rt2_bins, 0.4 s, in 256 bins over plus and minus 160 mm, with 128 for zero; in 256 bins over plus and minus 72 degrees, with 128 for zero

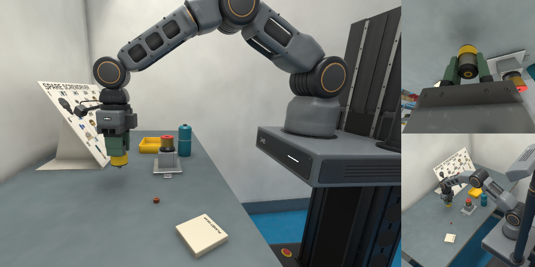R 624 43 101, -1 0 -100, -9 -100 0, 34. Base. Camera 469 522 259, -12 -97 -23, -99 12 4

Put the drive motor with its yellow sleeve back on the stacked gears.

0 84 88 170 128 128 128 255 128 128 128
